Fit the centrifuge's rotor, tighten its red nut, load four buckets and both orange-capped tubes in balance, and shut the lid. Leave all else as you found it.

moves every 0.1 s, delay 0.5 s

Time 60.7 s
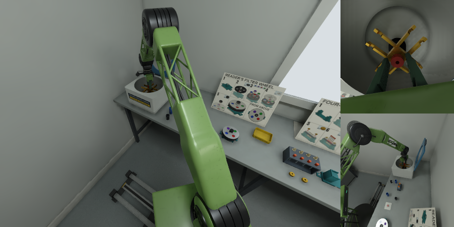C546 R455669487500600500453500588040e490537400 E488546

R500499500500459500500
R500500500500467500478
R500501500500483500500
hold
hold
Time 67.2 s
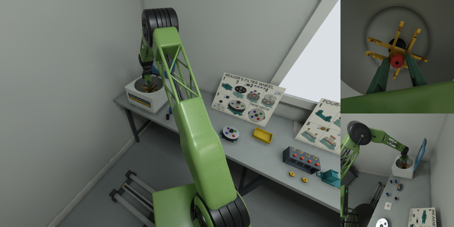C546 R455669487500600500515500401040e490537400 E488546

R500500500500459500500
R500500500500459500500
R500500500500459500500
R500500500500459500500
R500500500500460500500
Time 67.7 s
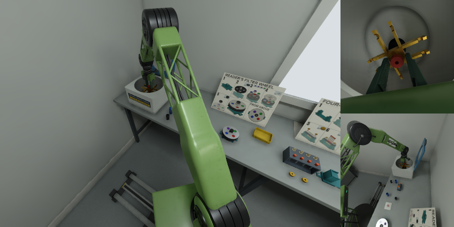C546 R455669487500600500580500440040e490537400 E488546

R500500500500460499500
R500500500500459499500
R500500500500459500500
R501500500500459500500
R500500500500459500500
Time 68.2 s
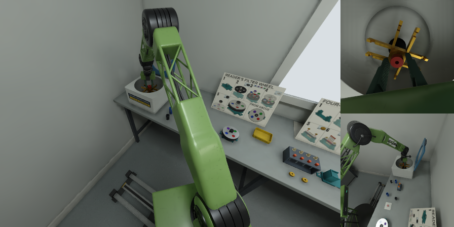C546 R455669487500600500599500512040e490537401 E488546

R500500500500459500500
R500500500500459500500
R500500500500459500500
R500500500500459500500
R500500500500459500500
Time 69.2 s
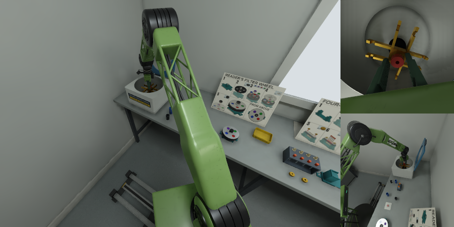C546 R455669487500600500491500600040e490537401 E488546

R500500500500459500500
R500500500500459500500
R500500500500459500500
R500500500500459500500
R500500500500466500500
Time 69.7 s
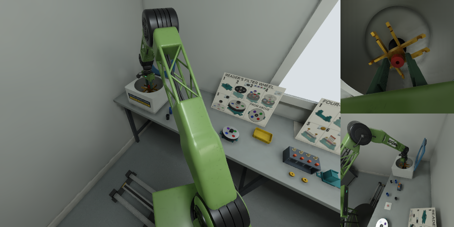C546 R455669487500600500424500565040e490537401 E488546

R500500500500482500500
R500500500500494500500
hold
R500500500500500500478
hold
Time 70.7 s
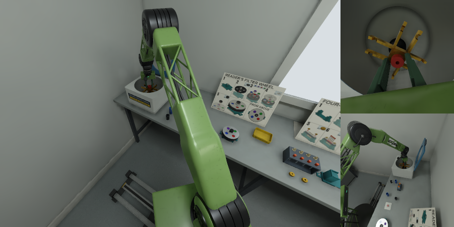C546 R455669487500600500401500485033e490537401 E488546

R501500500500523500500
R500500500500536500500
R500500500500540500500
R501500500500541500500
R501500500500541500500
R501500500500541500500
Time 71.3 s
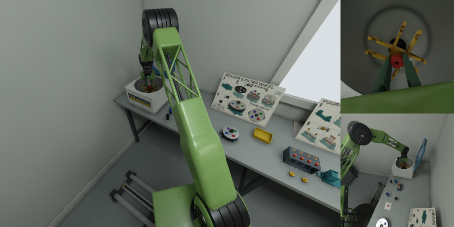C546 R455669487500600500401500489028e490537401 E488546

R501500500500541500500
R501500500500542500500
R501500500500542500500
R501500500500541500500
R501500500500541500500
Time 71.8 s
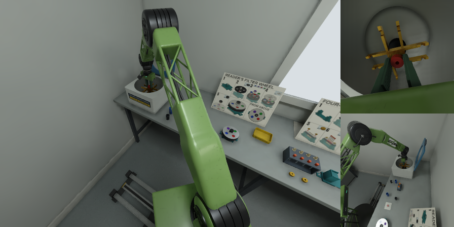C546 R455669487500600500418500557028e490537401 E488546

R501500500500541500500
R501500500500541500500
R501500500500541500500
R501500500500541500500
R501500499500541500500
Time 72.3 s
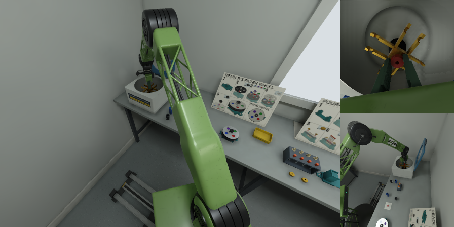C546 R455669487500600500481500598028e490537401 E488546

R501500499500541499500
R501500499500541499500
R501500499500542500500
R501500499500542500500
R501500499500541500500
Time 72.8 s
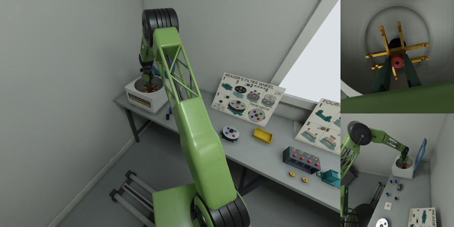C546 R455669487499600500554500584028e490537401 E488546

R501500499500541500500
R501500499500541500500
R501500499500541500500
R501500499500541500500
R501500499500541500500
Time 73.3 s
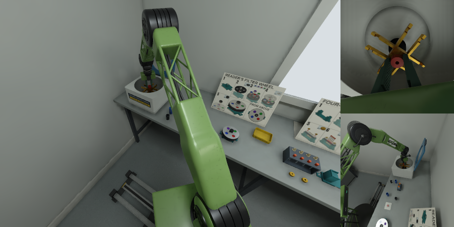C546 R455669487500600500598500522028e490537401 E488546

R500500499500541500500
R500500499500541500500
R501500499500541500500
R501500500500541500500
R501500500500541500500
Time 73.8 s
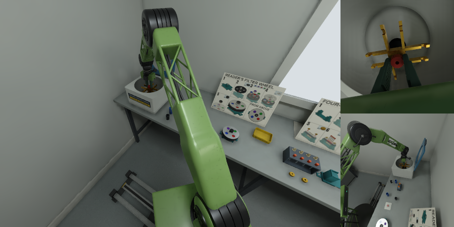C546 R455669487500600500586500448028e490537401 E488546

R500500499500542500500
R500500499500541500500
R500500500500541500500
R501500500500541500500
R501500500500541500500
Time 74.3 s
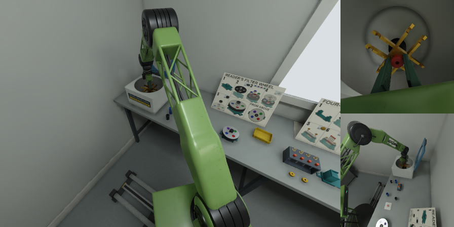C546 R455669487500600500526500403028e490537401 E488546

R500500500500541500500
R500500500500532500500
R500500500500516500500
hold
hold
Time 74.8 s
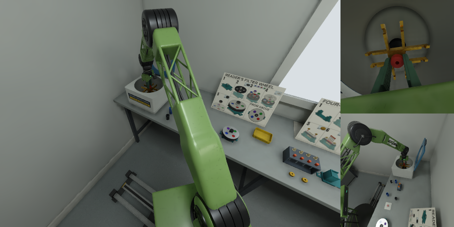C546 R455669487500600500451500413028e490537401 E488546

R501500500500500500512
hold
hold
hold
R499500500500497500500
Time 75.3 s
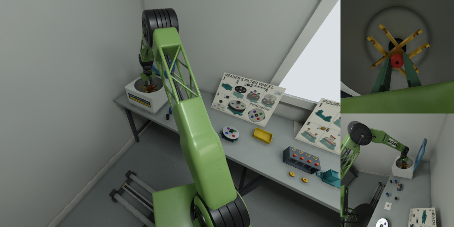C546 R455669487500600500418500443028e490537401 E488546

R500500500500483500500
R500500500500467500500
R500500500500460500500
R500500500500459500500
R500500500500459500500
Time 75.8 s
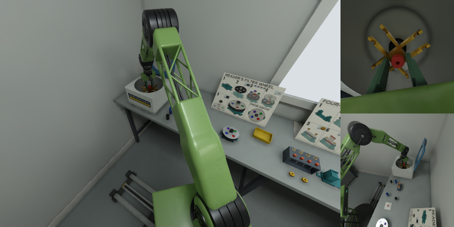C546 R455669487500600500418500443040e490537401 E488546

R500500500500459500500
R500500500500459500500
R500500500500459500500
R500500500500459500500
R500500500500459500500
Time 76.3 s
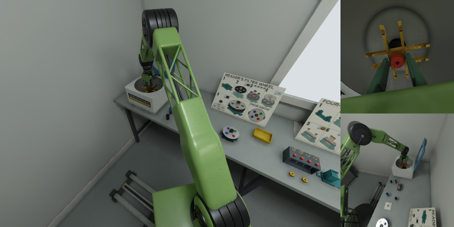C546 R455669487500600500461500408040e490537401 E488546

R500500500500459500500
R500500500500459500500
R500500500500459500500
R500500500500459500500
R500500500500459500500
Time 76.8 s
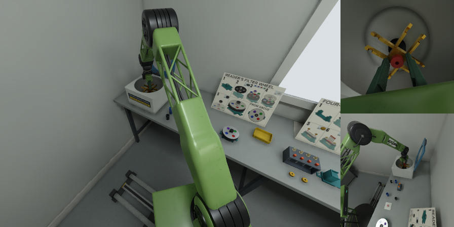C546 R455669487500600500536500407040e490537401 E488546

R500500500500459500500
R500500500500459500500
R500500500500460500500
R500500500500460500500
R500500500500459500500
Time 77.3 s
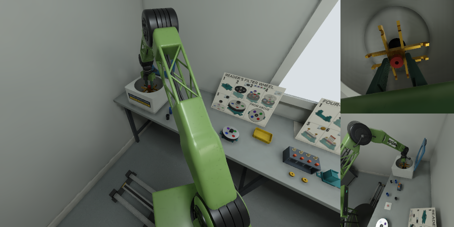C546 R455669487500600500591500458040e490537401 E488546

R500500500500459500500
R500500500500459500500
R500500500500459500500
R500500500500459500500
R500500500500459499500
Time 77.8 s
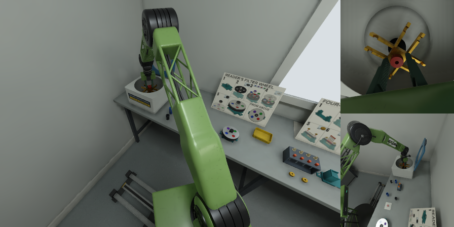C546 R455670487500600500595500532040e490537401 E488546

R500500500500459499500
R500500500500459500500
R500500500500459500500
R500500500500459500500
R500500500500459500500
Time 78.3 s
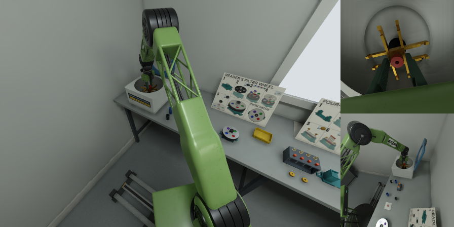C546 R455669487499600500545500589040e490537401 E488546

R500500500500459500500
R500500500500459500500
R500500500500459500500
R500500500500459500500
R500500500500459500500
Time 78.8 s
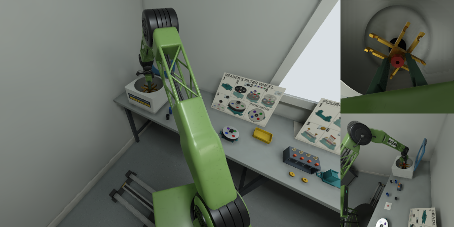C546 R455669487500600500470500595040e490537401 E488546

R500500500500459500500
R500500500500459500500
R500500500500465500500
R500500500500480500500
hold
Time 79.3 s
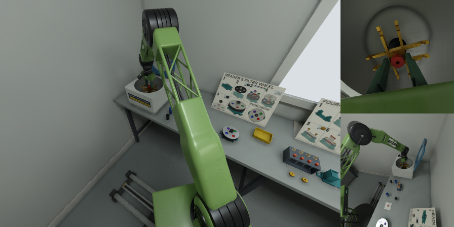C546 R455669487500600500412500548040e490537401 E488546

R500500500500499500500
R500500500500500500478
hold
hold
hold
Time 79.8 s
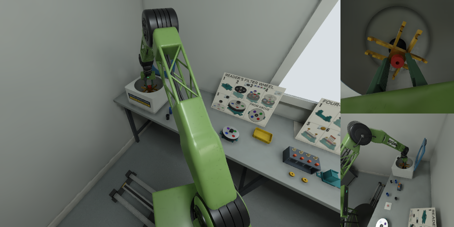C546 R455669487500600500401500486040e490537401 E488546

R500499500500505500500
R500499500500521500500
R500499500500535500500
R501499500500540500500
R501499500500541500500
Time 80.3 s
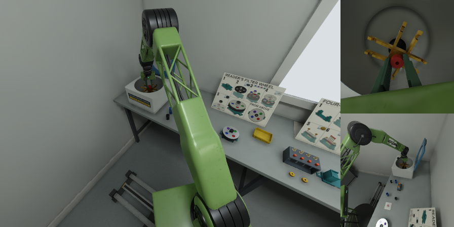C546 R455670487500600500401500486029e490537401 E488546

R501499500500541500500
R501499500500541500500
R501499500500541500500
R501499500500541500500
R501499500500541500500
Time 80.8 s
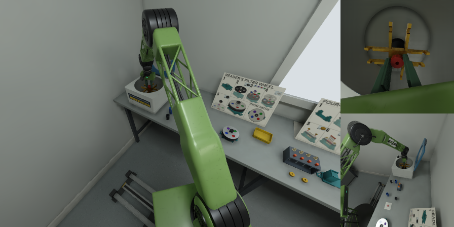C546 R455670487500600500404500528029e490537401 E488546

R501499500500541500500
R501499500500541500500
R501500500500541500500
R501500500500541500500
R501500500500541500500
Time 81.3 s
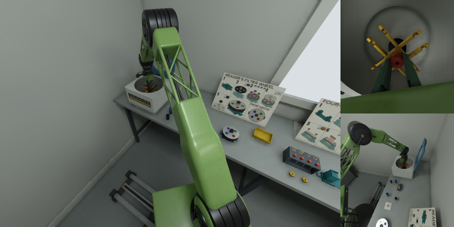C546 R455670487500600500451500587029e490537401 E488546

R501500499500541500500
R501500499500541500500
R501500499500541500500
R501500499500541500500
R501500499500541500500
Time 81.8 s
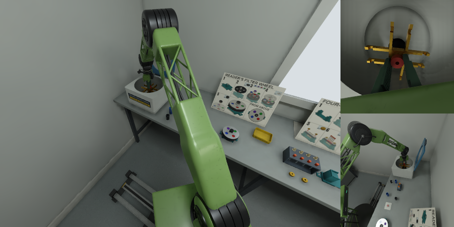C546 R455670487500600500525500597029e490537401 E488546

R501500499500541500500
R501500499500541500500
R501500499500541500500
R501500499500541500500
R501500499500541500500
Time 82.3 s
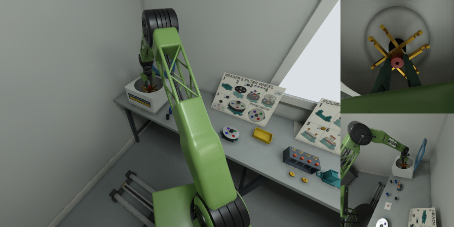C546 R455670487500600500585500552029e490537401 E488546

R501500499499541500500
R500500499500541500500
R500500499500541500500
R500500499500541500500
R500500499500541500500
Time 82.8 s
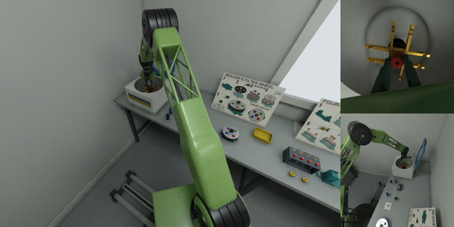C546 R455670487500600501598500478029e490537401 E488546

R500500499500541500500
R500500499500541500500
R500500499500541500500
R500500500500541500500
R500500500500541500500
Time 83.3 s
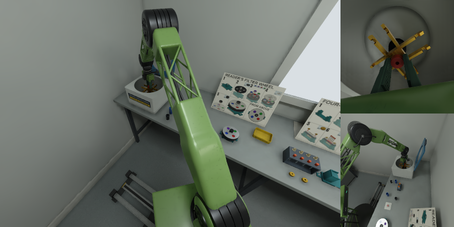C546 R455670487500600500555500416029e490537401 E488546

R500500500500541500500
R500500500500541500500
R500500500500541500500
R500500500500534500500
R500500500500518500500
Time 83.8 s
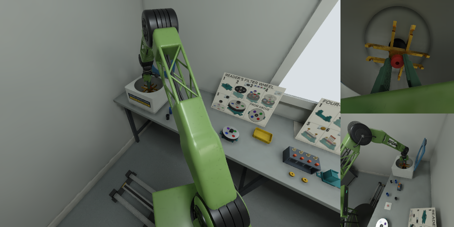C546 R455670487500600500481500402029e490537401 E488546

hold
hold
R500500500500500500511
hold
hold
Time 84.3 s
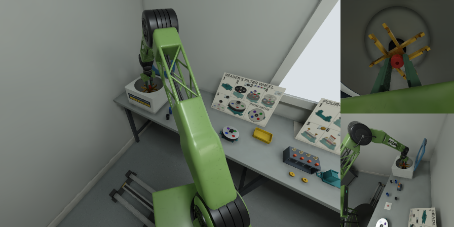C546 R455670487500600500421500439029e490537401 E488546

hold
R500500500500498500500
R500500500500484500500
R500500500500468500500
R500500500500460500500
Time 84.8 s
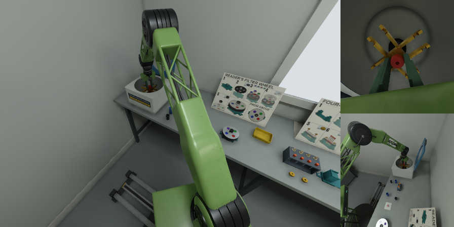C546 R455670487500600500418500443038e490537401 E488546

R500500500500459500500
R500500500500459500500
R500500500500459500500
R500500500500459500500
R500500500500458500500
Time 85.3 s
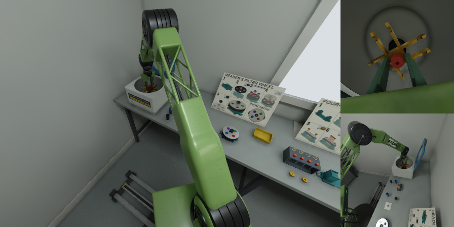C546 R455670487500600500434500425040e490537401 E488546

R500499500500458500500
R500499500500459500500
R500500500500459500500
R500500500500459500500
R500500500500459500500
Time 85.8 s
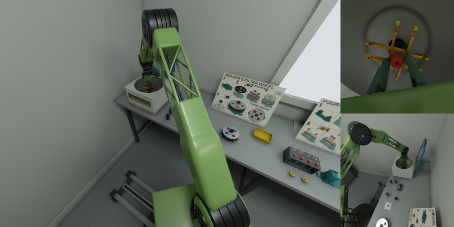C546 R455670487500600500505500400040e489537401 E488546

R500500500500459500500
R500500501499459500500
R500500500499465500500
R500500500500481500500
R500500500500494500500
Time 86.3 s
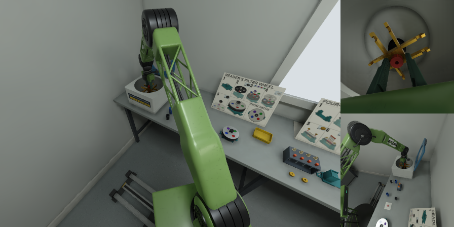C546 R455670487500600500574500432040e490537401 E488546

hold
R500501500500500500479
hold
hold
hold
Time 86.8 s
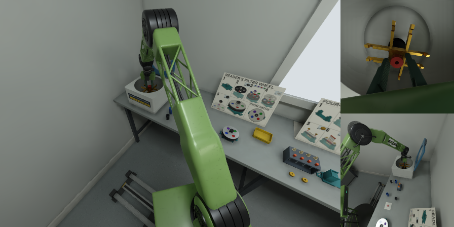C546 R455670487500600500599500488040e490537401 E488546

hold
hold
R501499500500507500500
R501499500500523500500
R501500500500536500500
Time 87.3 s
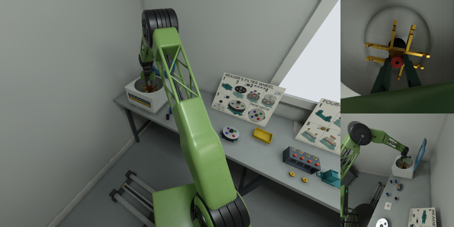C546 R455670487500600500599500490029e490537401 E488546

R500500500500541500500
R501500500500542500500
R501500500500542500500
R501500500500541500500
R501500500500541500500
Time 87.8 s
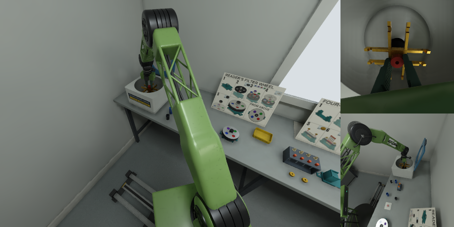C546 R455670487500600500595500468029e490537401 E488546

R501500500500542500500
R501500500500542500500
R501500500500542500500
R501500500500542500500
R501500500500542500500
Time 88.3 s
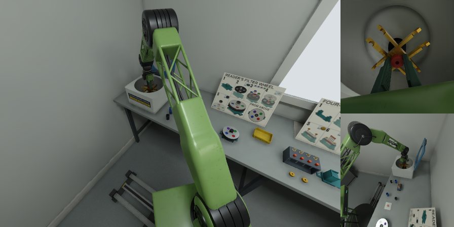C546 R455670487500600500546500411028e490537401 E488546

R501500500500542499500
R501500500500542499500
R500500500500542500500
R500500500500530500500
R500500500500513500500
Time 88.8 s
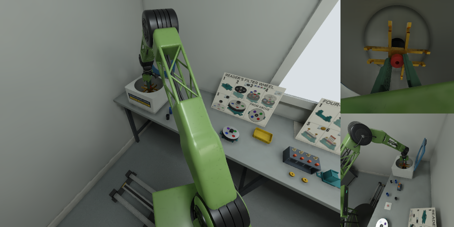C546 R455670487500600500470500404028e490537401 E488546

hold
hold
R500500500500501500512
hold
hold
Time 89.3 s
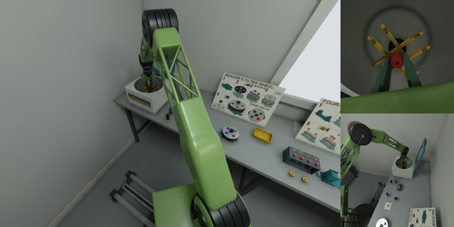C546 R455670487500600500419500441029e490537401 E488546

R500500500500501500500
R501496500
R503485498500499500500
R509474492500497500500
R521471480500492500500
R532475470500488500503
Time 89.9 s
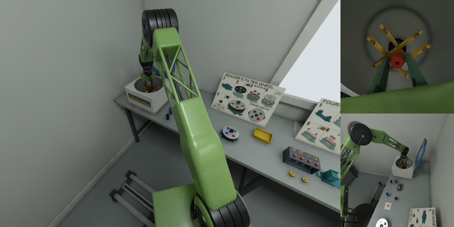C546 R455670487500600500419500442041e490537401 E488546

R538481463500486500500
R540487461500487500500
R541494461500488500500
R541499461499488500500
R541503460499489500500
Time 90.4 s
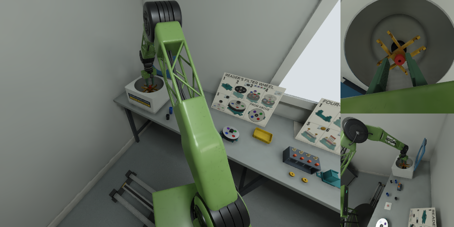C546 R460661483500600500422500438041e493529396 E488546

R541507460500489500503
R540510460500490499500
R540512461499490499504
R539514461499490500500
R539516461500491500500
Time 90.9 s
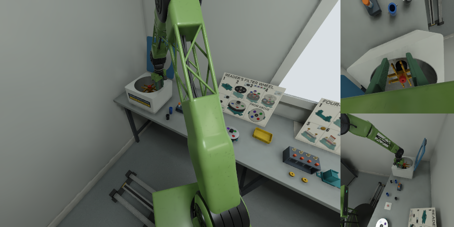C546 R481655462500600500439500421044e506511383 E488546

R539518462500492499500
R538520462499491499500
R538520463499491500500
R537521462500492500503
R537522463500492500500
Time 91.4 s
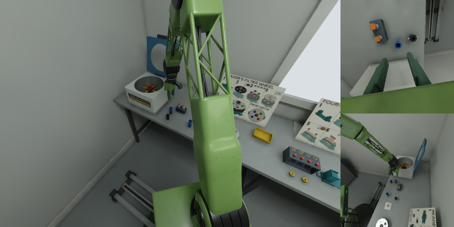C546 R503661441500600500456500410048e518503376 E488546

R534521466499492500500
R528517472499494499500
R519513480500496499500
R509506490500498500500
hold
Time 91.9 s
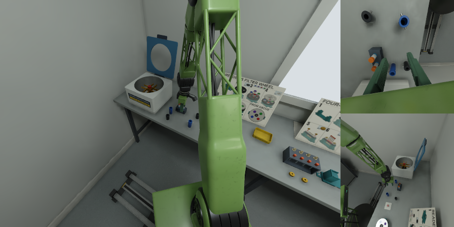C546 R524672420500600501471501404049e529501376 E488546

hold
hold
hold
R500509500500500500496
R500519500
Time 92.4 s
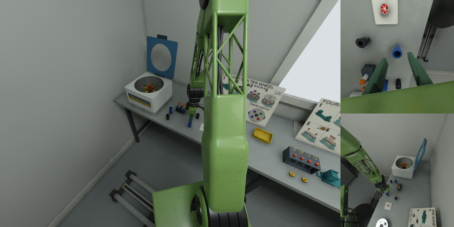C546 R537680407500600500480500402051e538504380 E488546

R500523501
R500521500
R500519499
R500517500
R500509500
